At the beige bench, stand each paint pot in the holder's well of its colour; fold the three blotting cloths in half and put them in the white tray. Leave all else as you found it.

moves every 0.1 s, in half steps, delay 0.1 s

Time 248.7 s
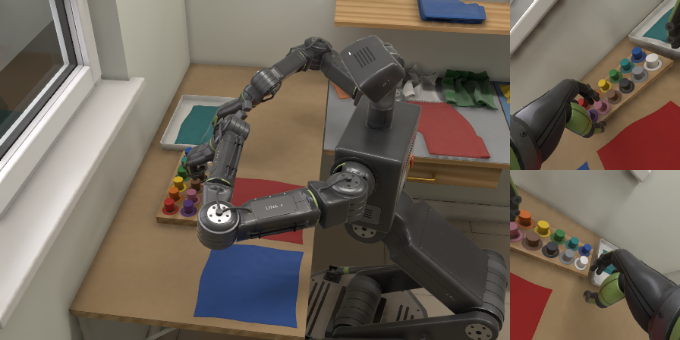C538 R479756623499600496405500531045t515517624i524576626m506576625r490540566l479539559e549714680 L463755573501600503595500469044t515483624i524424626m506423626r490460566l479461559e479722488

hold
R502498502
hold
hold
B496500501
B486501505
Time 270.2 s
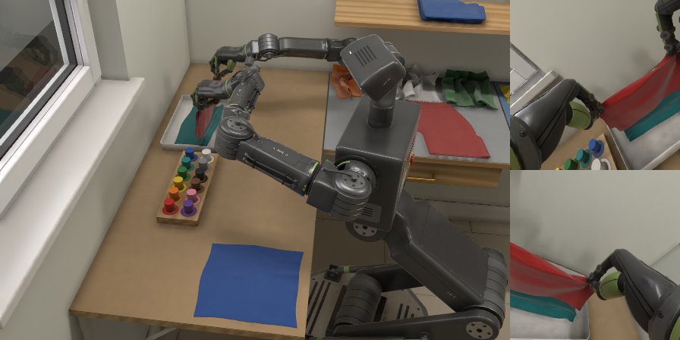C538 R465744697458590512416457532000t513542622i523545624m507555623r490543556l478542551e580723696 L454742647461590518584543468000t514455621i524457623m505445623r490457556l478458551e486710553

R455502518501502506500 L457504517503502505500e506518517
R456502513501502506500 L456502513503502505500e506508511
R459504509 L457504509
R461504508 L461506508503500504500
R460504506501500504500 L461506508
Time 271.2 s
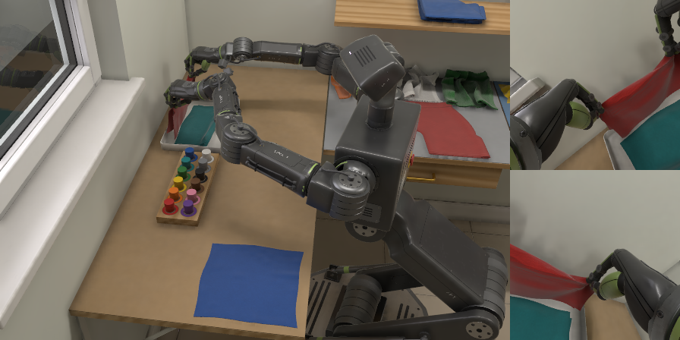C538 R442747705453587514419451531000t513542622i523545624m507555623r490543556l478542551e561725689 L432746654456587521581549468000t514455621i524457623m505446623r490457556l478458551e489718560

R488500500500502502500 L488500500
R491498498 L492500500
L498498498502500502500
hold
hold
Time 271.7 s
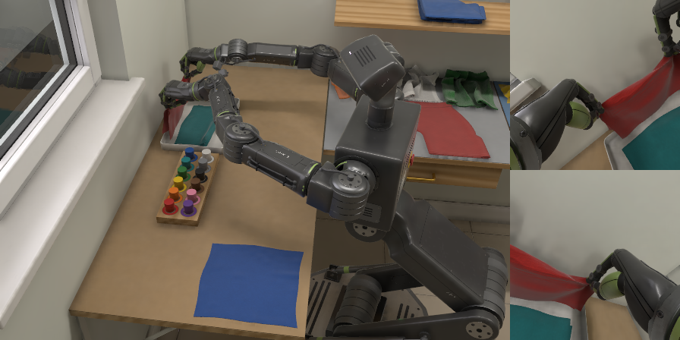C538 R438748705452587515419450532000t513542622i523545624m507555623r490543556l478542551e557725687 L428747655455587521581550468000t514455621i524457623m505446623r490457556l478458551e490719562

hold
hold
hold
hold
hold
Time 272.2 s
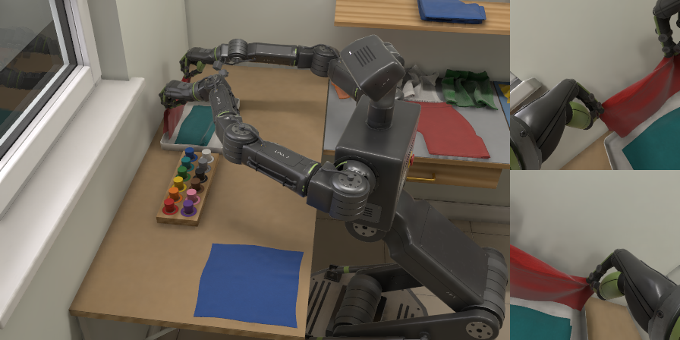C538 R438748705452586515420450532000t513542622i523545624m507555623r490543556l478542551e557725687 L428747655455586522581550469000t514455621i524457623m505446623r490457556l478458551e490720562

hold
R502500498 L501502496
R504504497 L503506495
R505512497 L505512495
R507518496 L509518494
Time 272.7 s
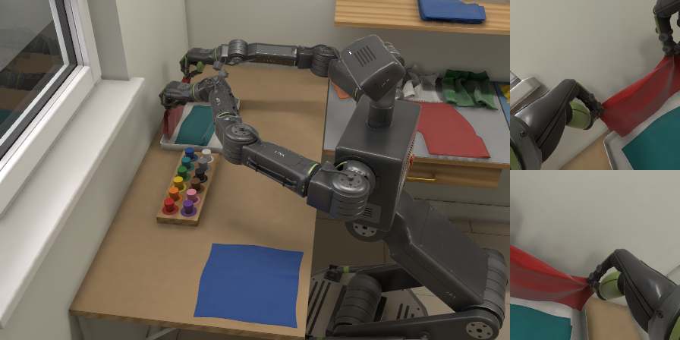C538 R439749705452586515420450532000t513542622i523545624m507555623r490543556l478542551e558726688 L428748655455586522581550469000t514455621i524457623m505446623r490457556l478458551e490720561

R509522496500498500500 L509522496
R511522496 L511522496
R516518497 L515518495
R519512494 L521514494
R523510493 L523510493
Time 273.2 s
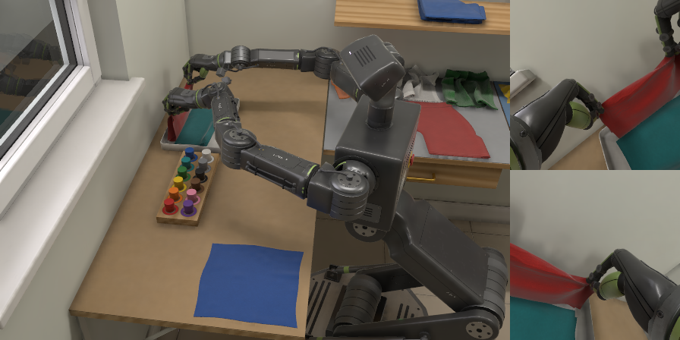C538 R441755705452587515419450531000t513542622i523545624m507555623r490543556l478542551e561729689 L431754654455586522580550469000t514455621i524457623m505446623r490457556l478458551e489723560

R525508495 L525508493e495516495
R525508495 L525510493498500498500
R525510495500500498500 L525510495
R525514495 L525512495500498498500
R525514495500498498500 L525514495500498498500
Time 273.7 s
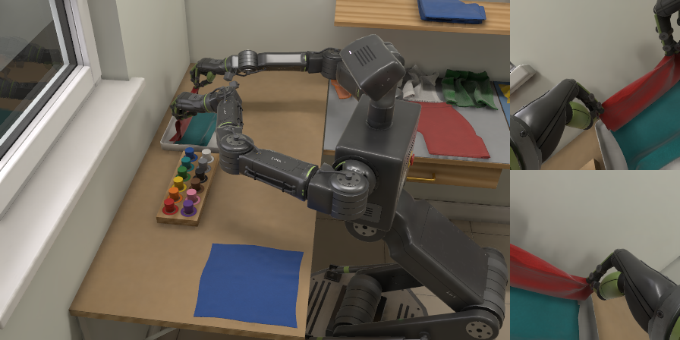C538 R447758704452587515419450531000t513542622i523545624m507555623r490543556l478542551e567730691 L437757653455587521581550468000t514455621i524457623m505446623r490457556l478458551e487726558

R527516494499498496500 L527516494499498496500
R527516494499498496500 L527516494
R525516495499498496500 L525516493499498496500
R525516495 L525518493
R524518495500498498500 L524518495500498498500
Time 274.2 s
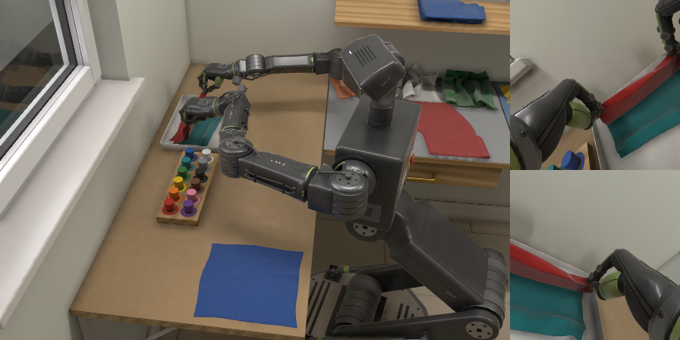C538 R455764703455588513417453530000t513542622i523544624m507555623r490543556l478542551e574732694 L445763652457588520583547470000t514455621i524457623m505446623r490457556l478458551e487729558

R524520495499498496500 L524520495498498498500
R524520495 L524520495497500496500
R524518495500500498500 L524518495499500496500e502506502
R522518496497498496500 L523518493499498496500
R521516494 L522516496
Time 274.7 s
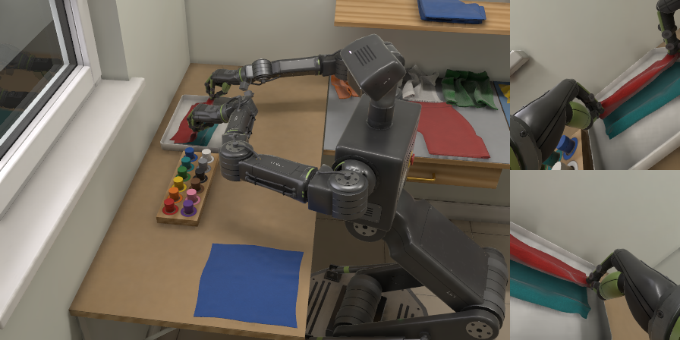C538 R461769702457589512416455530000t513542622i523544624m507555623r490543556l478542551e578733695 L450768651459589518584545470000t514455621i524457623m505446623r490457556l478458551e487731558

R522516496499498496500 L522518496499498496500e505526505
R520514496499498496500 L520514496499498496500e505528505
R518512496499498496500 L518512496499498496500
R515510495 L516508497
R511506496500498498500 L514506497500498498500
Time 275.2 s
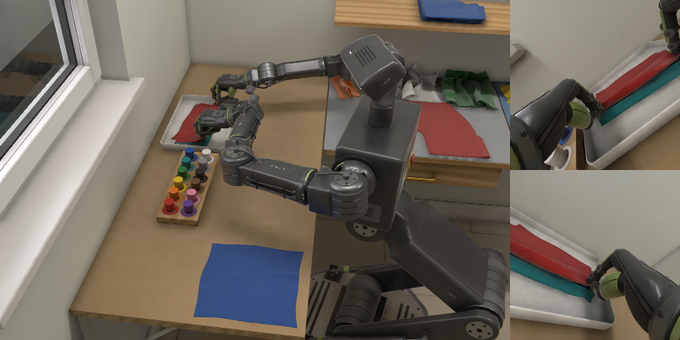C538 R466774702460591510414458529000t513542622i523544624m507555623r490543556l478542551e583734696 L456773651462591516586541471000t514455621i524457623m505446623r490457556l478458551e488736559

R507504496 L509504496
hold
hold
hold
R502496498t505518492i496492496m499493497r500500501 Lt504486494i496506497m501506497r499500501
Rt503506497i500505501m499500499r500499504l501498502 Lt503498499i499497501m501500500r499501502l501502502
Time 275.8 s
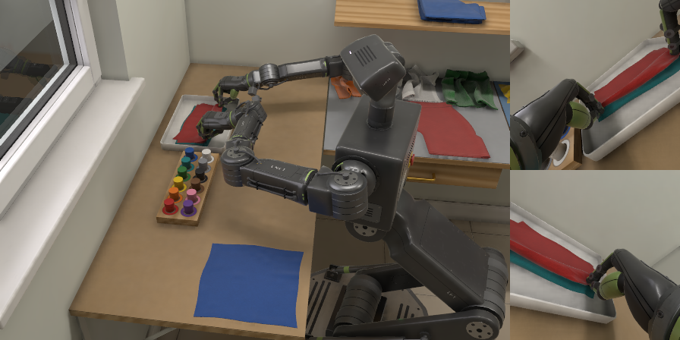C538 R467775701460591509413459528000t513542622i523544624m507555623r490543556l478542551e584734696 L457774650462591516587541471000t514455621i524457623m505446623r490457556l478458551e488736559

R502494498t502491502i501515502m499507502r500498508l501498506 L502496498t501511503i500484502m501492502r500502505l500501504
R504494497t503486503i501519501m500509502r500499506l500499505 L502494498t501516503i501484501m500490502r500502508l500502505
R504494497500502500500t503484503i500516501m500508502l500499503e498492500 L502494498t501517503i500485501m500490502
R502494498t501492501i500509500r500500502l500500502 L502494498500502500500t500508501i500491500m500496501r500501505l500500502
R501494496i500502500 L504494499r500500502l501500502
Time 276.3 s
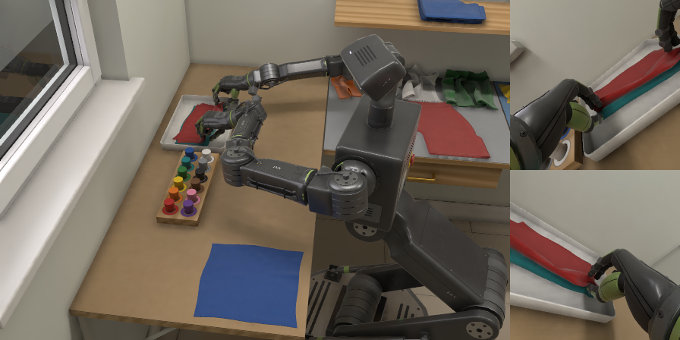C538 R468775701460591510413459529018t515531624i524563626m506564625r490541563l478539556e584733696 L457774650462591516587541471017t515469624i524439625m506435625r490459564l478461556e488736559

Rr500500502l500500502 Lr500500501
R502496498 Ll501500502
Rr500499501
Rl501500501
Ll500500501
R502496498t499494500i500506500m500506500 Lt500506500i500493500m500494500
R502492498500500498500t499490500i500511500m500511500 L502494498t500511500i500489500m500489500
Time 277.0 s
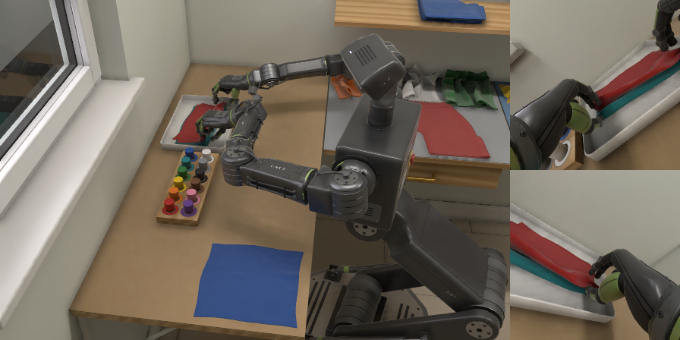C538 R468774701460591510413459529026t515526624i524567626m506567626r490540566l479539560e584733696 L458773651462591516586541471025t515473624i524433625m506433625r490460566l479461559e488736559

R504488497 L504490497500500498500
R505482497t500495500 L505482497
R507476496500500498500 L507474496500500498500
R509468494499500496500 L509468494499498496500
R513464493499500494500 L511464492499498494500
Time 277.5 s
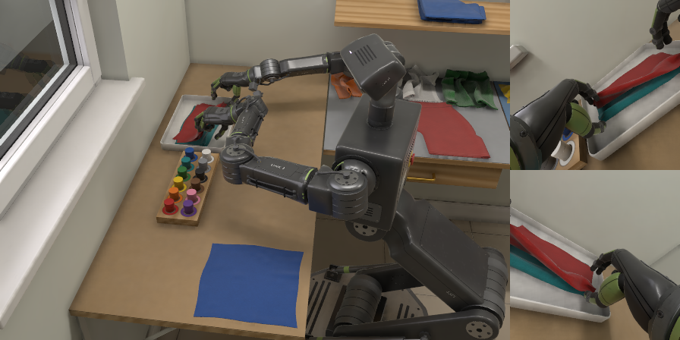C538 R469770701462592509413461529044t515518624i524576626m506577626r490540566l479539560e585730696 L459769650464592515588539471044t515483624i524424625m506423626r490460566l479461560e488733559

R516460490498498492500 L514460491498500492500
R518458486496498489500 L518458486498500488500
R519456482495500487500 L521458481495500487500e495464495
R520456479497500484500e498486500 L520458478495500485500e494448491
R520460479497500486500e496480499 L520460479495500485500e496446491
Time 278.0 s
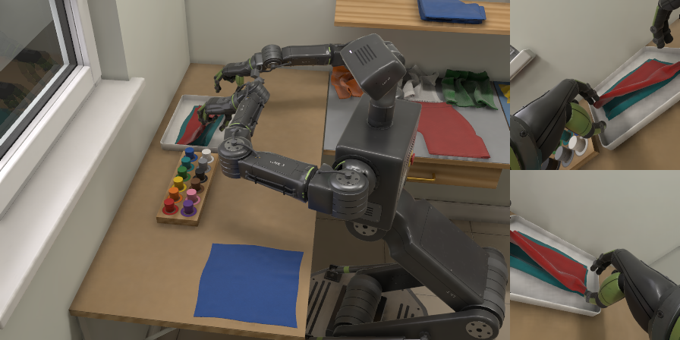C538 R474759697472596506409472530044t515518624i524576626m506577626r490540566l479539560e586725696 L464758647474596512591528470044t515483624i524424625m506423626r490460566l479461560e486725557

R518468480495500487500 L517466482495500487500e499458494
R512474487496500491500 L514474487e499472494
R509484492499500494500 L508484490499500494500e499486496
L503492495e502492502
Le503496504
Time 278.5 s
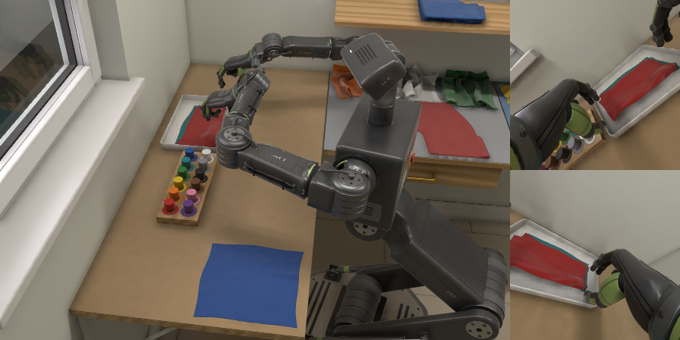C538 R477754694479598503407479530044t515518624i524576626m506577626r490540566l479539560e585722696 L467753644482598510593520470044t515483624i524424625m506423626r490460566l479461560e486718555

R502496498
hold
hold
hold
B498502502
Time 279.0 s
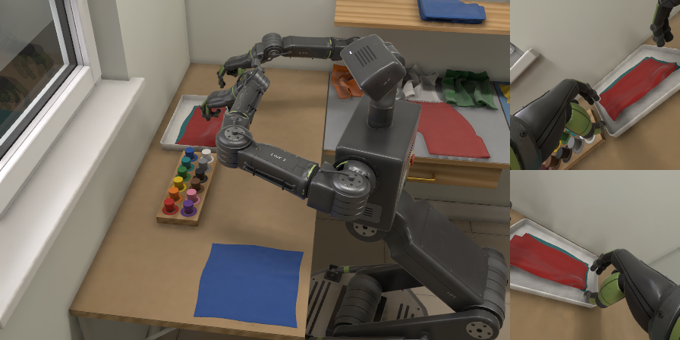C538 R477754694479598503407479531044t515518624i524576626m506577626r490540566l479539560e585722696 L467753644482598510593520470044t515483624i524424625m506423626r490460566l479461560e486717555

B492509508
B483519516
B474529524
B467536531
B462542536
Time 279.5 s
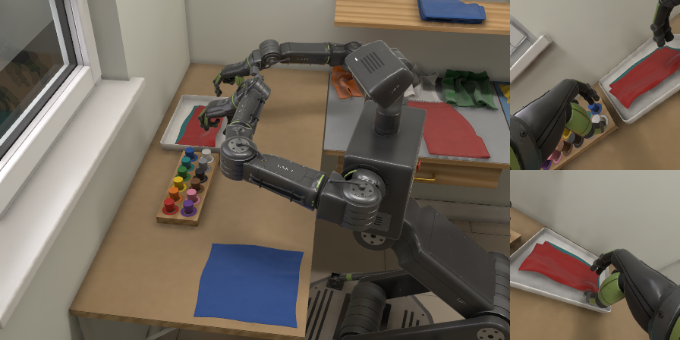C538 R474754672479598502405479524044t515518624i524576626m506577626r490540566l479539560e582722682 L467753621481598509595520476044t515483624i524424625m506423626r490460566l479461560e492717534

B459545539
B457546540
B457545539
B461541536
B467536531
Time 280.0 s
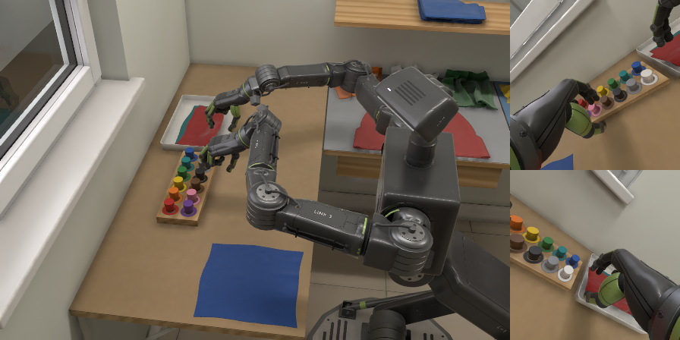C538 R473754625479598499403479510044t515518624i524576626m506577626r490540566l479539560e577722650 L473753573480598506597521490044t515483624i524424625m506423626r490460566l479461560e510717491

B473530526
B481521518
B490511510
hold
hold
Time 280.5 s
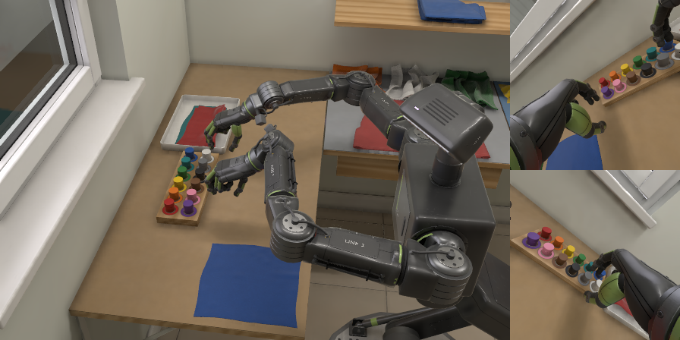C538 R474754605479598498402479504044t515518624i524576626m506577626r490540566l479539560e577722637 L478753554480598505598521496044t515483624i524424625m506423626r490460566l479461560e519718475

hold
hold
hold
hold
hold
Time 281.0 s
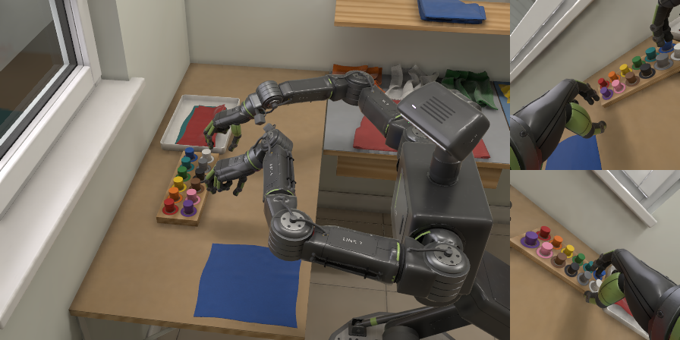C538 R474754606479598498402479504044t515518624i524576626m506577626r490540566l479539560e577722637 L477753555480598505598520496044t515483624i524424625m506423626r490460566l479461560e519717475

hold
hold
hold
R506496489 L504498489
R508498478 L505498476
R514498460500502498500 L508498458500502498500
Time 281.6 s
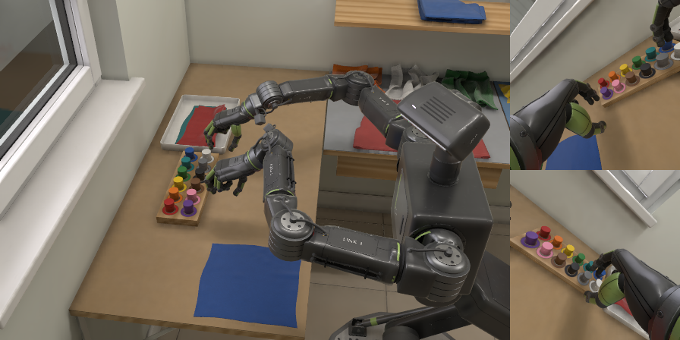C538 R474754605479598498402479505044t515518624i524576626m506577626r490540566l479539560e577722637 L477753554480598505598520496044t515483624i524424625m506423626r490460566l479461560e518718473

R518500441499502494500 L511500443499502496500
R523500426501502494500 L512500428501502494500
R528500417501504494500 L514502418501504494500e494504422
R529500414499504494500 L515502413499504494500e499498416
R529500414499504494500 L517502413498504492500
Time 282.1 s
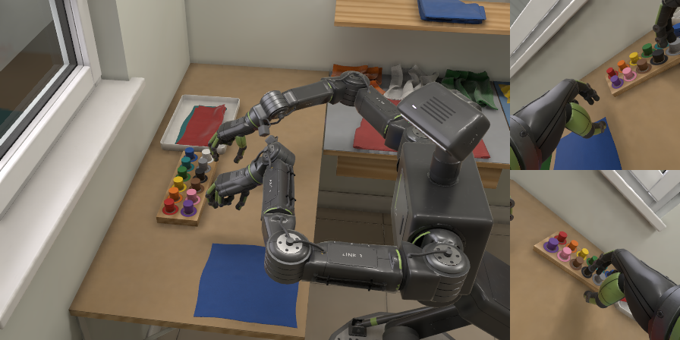C538 R479755590483599498402483507044t515518624i524576626m506577626r490540566l479539560e572721635 L480754539483598505598517493044t515483624i524424625m506423626r490460566l479461560e516719458

R529502414499504494500 L517500413498504492500
R527502413499502494500 L517502413499504494500
R527502413499502494500 L515502413499504494500
R529502414501504494500 L515502413498504492500
R529502414500504492500e450484455 L515500413499504494500e528498419
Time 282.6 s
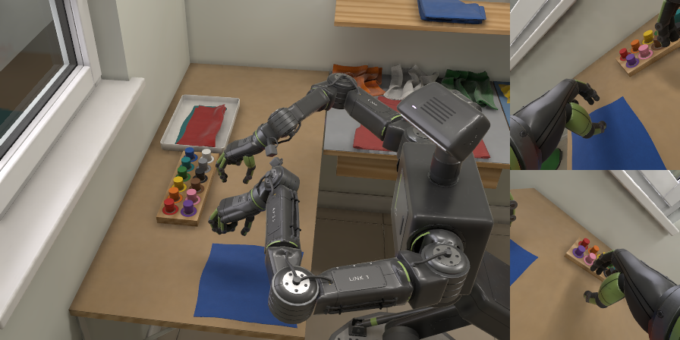C538 R486756567488599497401489510044t515518624i524576626m506577626r490540566l479539560e561720628 L484755516489599505599511490044t515483624i524424625m506423626r490460566l479461560e519721435

R529502412498502492500e449484451 L515502413499504494500
R529502414499502494500e450486447 L515502413499502494500
R529502414499504494500 L515502415498502492500
R529502414499504494500 L517502415498504492500
R528502417499504494500 L516500417501504494500
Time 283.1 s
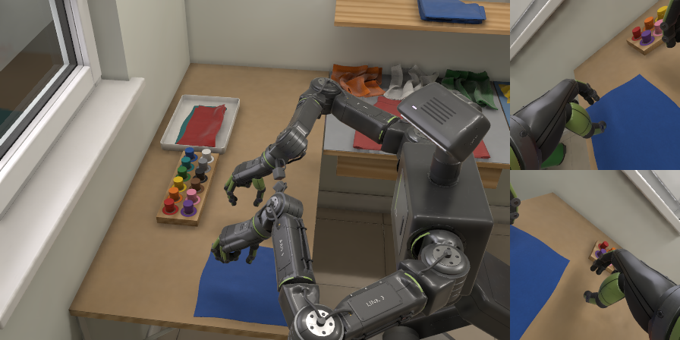C538 R494757542495600497401495514044t515518624i524576626m506577626r490540566l479539560e545715611 L488756490496600504599504486044t515483624i524424625m506423626r490460566l479461560e531722409

R526502427499502494500 L513502426501504494500
R522500438499502494500 L512502438
R516500458 L510500457
R509498476 L507498476498500498500
R504498491 L502498491
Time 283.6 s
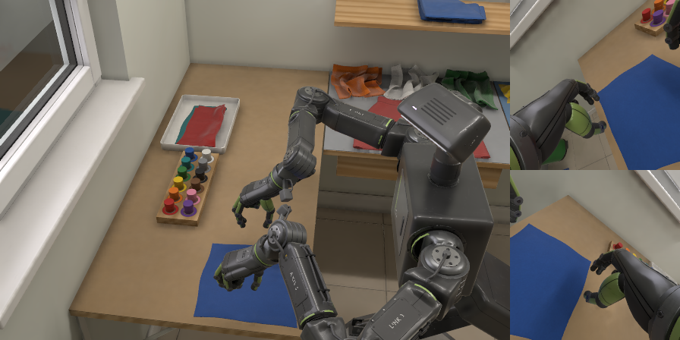C538 R499758526499600497401499516044t515518624i524576626m506577626r490540566l479539560e538714600 L491757474499600505599501484044t515483624i524424625m506423626r490460566l479461560e541724398

hold
R502498502 L502498502
hold
hold
hold
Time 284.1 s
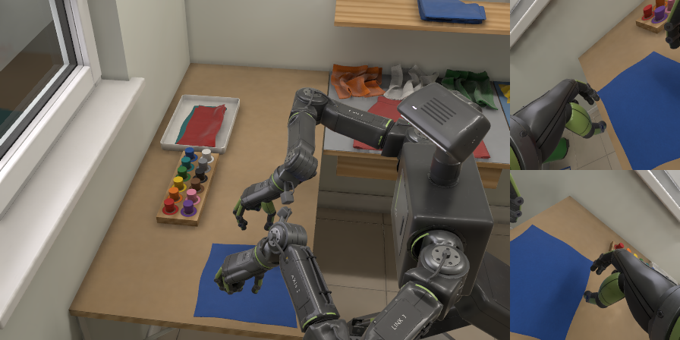C538 R500758525499600496401499516044t515518624i524576626m506577626r490540566l479539560e537714599 L491757473500600503599500484044t515483624i524424625m506423626r490460566l479461560e542724397

R501498504 L501496504
L501496506
R503498504
hold
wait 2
R500506502 L502504502
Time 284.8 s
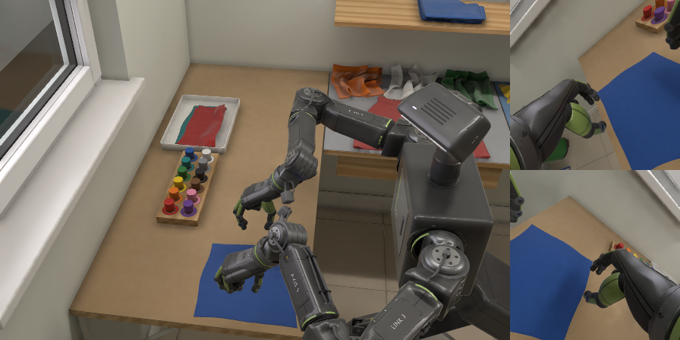C538 R500758525499600496401499516044t515518624i524576626m506577626r490540566l479539560e537714599 L491757473500600503599500484044t515483624i524424625m506423626r490460566l479461560e542724397

R501514504 L504514501
R501528504500502498500 L505528503
R499540506 L505538503498502502500
R499548506 L507544503
R499548506 L509548504498500502500e504512497
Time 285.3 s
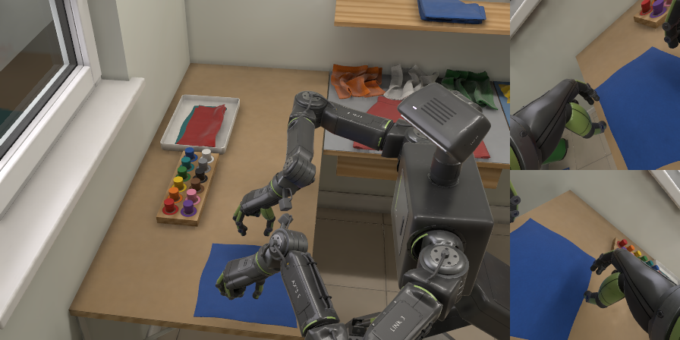C538 R499765526500600496401500517044t515518624i524576626m506577626r490540566l479539560e537717599 L491764473499600503599501483044t515483624i524424625m506423626r490460566l479461560e542726397

R499548504 L507548505
R499544504 L505542503
R499538504 L505536503500500502500
R501530504 L505530503
R503522504 L504522501
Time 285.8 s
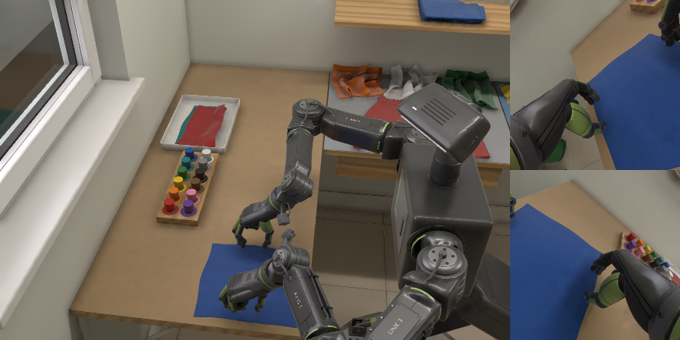C538 R499778527500600496401500517044t515518624i524576626m506577626r490540566l479539560e537725600 L493777474498600502599502483044t515483624i524424625m506423626r490460566l479461560e543731396

R502518502 L502518502
R500512502 L502512502
R500506502 L502508502
R502502502
hold
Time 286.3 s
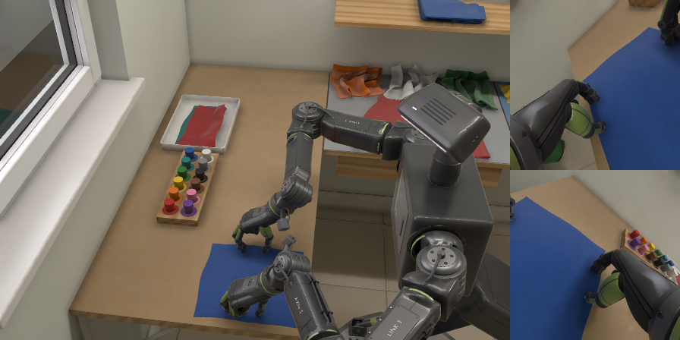C538 R499781527500600496401500517044t515518624i524576626m506577626r490540566l479539560e537727600 L493780474498600503599502483044t515483624i524424625m506423626r490460566l479461560e543733396

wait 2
R500500502 L500498500
R500502502 L500502500
R502506502 L500506502
R502508500 L502508502
R502508500 L502508502
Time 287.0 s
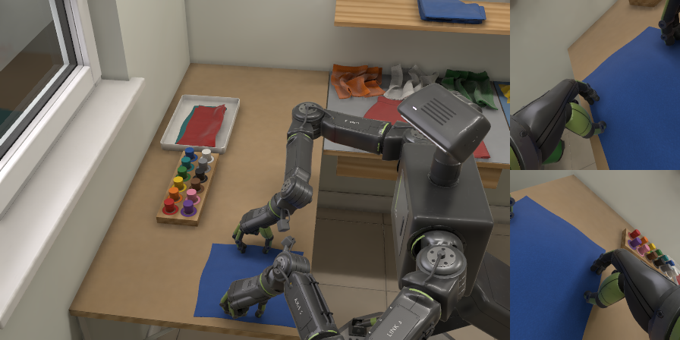C538 R499782527499600496401500517044t515517624i524576626m506576625r490540566l479539560e537727600 L492781474498600503599503483044t515483624i524424625m506424625r490460566l479461560e543733396

hold
hold
Lt501499501
R502508502t501500500 L502508502m501500500
Rm501500501
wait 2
L502506502
Lt502500500
Lt502500500
Lm499500500
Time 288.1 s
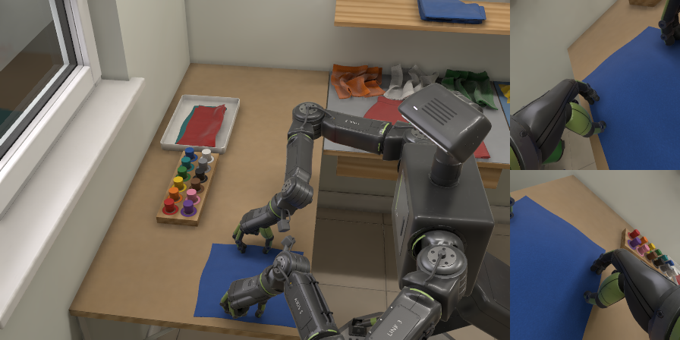C538 R499782527499600496401500517044t515517624i524576626m507576625r490540566l479539560e537727600 L493780474498600502599502483044t514483625i524424625m506424625r490460566l479461560e543733396

Rt501500501
hold
Rm500501501
R502508500t500505500i500494500m500495500 L500508502t501495500i500504500m500505500
Rt500506500
Ri500494500 L502508502500500498500i500504500m500505500
Rt500503500i500494500m500499500 Lt501494500i500504501m500505500
Rt501502499i500494500 L500508500m500505500
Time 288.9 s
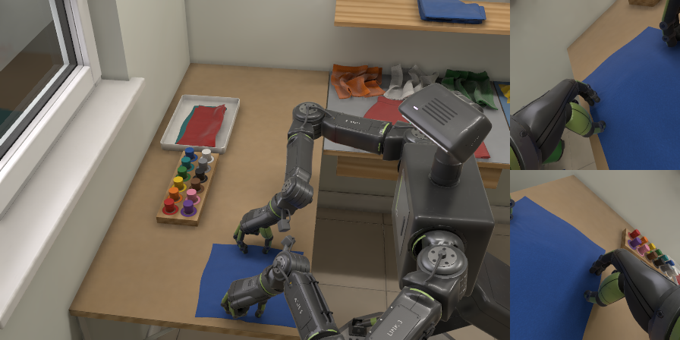C538 R499782527499600496401500517038t514519625i524568626m507574626r490540566l479539560e537727600 L493780474499600502599502483039t514482625i524429625m506427625r490460566l479461560e543733396

R500508502502500500500i500494500 Lt501498500i500505500m500501500
Ri500494500 Li500507500
R500508502t500501500i500494500 Li500507500
Ri500494500 L502510502i500506500
Ri499493500 Li500507500
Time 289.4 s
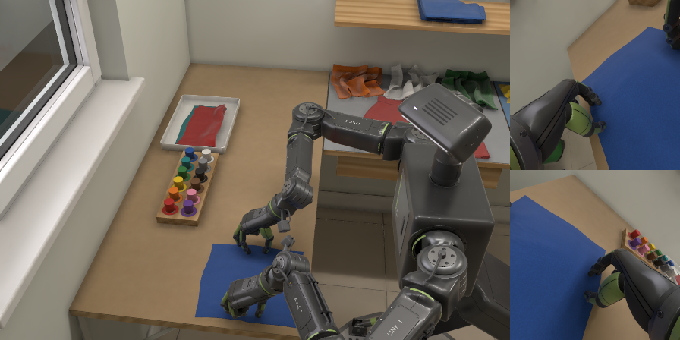C538 R499782527499600497401500517034t515518624i524560626m507574625r490540566l479539560e537727600 L493780474498600502599502483035t514482625i524437626m506427625r490460566l479461560e543733396

Ri499493499 Li500507500
R502510502t500503500i499496499m500499500 L502508500i499507500
Rt501515498i498492497m499494499r500500499l500500499 Li499507499
Rt502526494i497487495m499489497r500500497l500500497 Lt501485498i498509497m500505499r500500499l500500499
Rt503532491i497486494m499486496 Lt502474494i497513494m500511497r500500497l500500497
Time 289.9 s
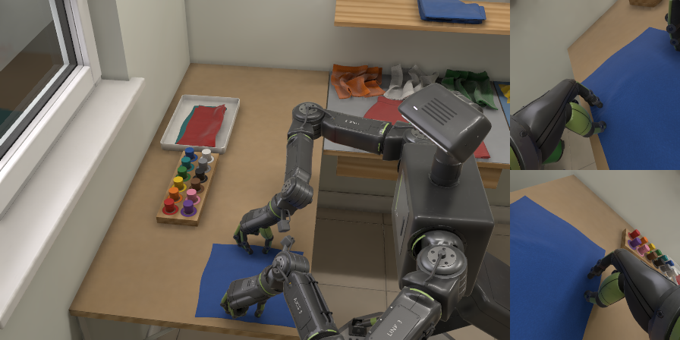C538 R499782526500600497401500517022t514522624i522550624m506568624r490540565l479539558e537727600 L493780474498600503599502483030t514482625i524444626m506429625r490460566l478461559e543733396

Rt503529491i498490496m500489496r500500497l501500497 Lt503466490i496516493m500514495l501500497
Rt502515495i499492497m500492498r500500497 Lm500511496r500500497
Rt503514495i498491497m500495499r500500497l501501498 Lt503480493i499509497m500507498r500500497l501499498
Rt503515495i498490497m500496500r500500497l500500498 Lt503481493i499511496l501499498
Rt504516494i497488496m500496500r500500497l500500498 Lt503479492i497512496m499503500r500500497l500500498
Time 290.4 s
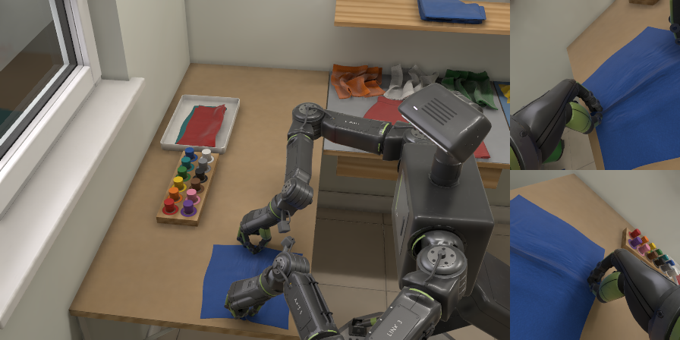C538 R499782527500600497401500517000t514540621i521546623m506556621r491540560l479540555e537728600 L493781474499600502599502484002t515465622i523452624m506444620r490460561l479460556e543733396

Rt504518493i497488495m500496500l500500498 L501504504t502479492i495512495m499504500l500500498
Rt502494504i500503501m500505504r499500505l500500504 L500504502498500500500t504478492i496514494m500504500r500499497l500500498
Rt502495505m500502504r499500508l500499507 Lt506477491i500515493m500504499l500499498
Rt502497504 Lt505476490m500504498r500499498l500499498
Rt503499502i501503501m501500502 Lt504476490m500505498r500499498
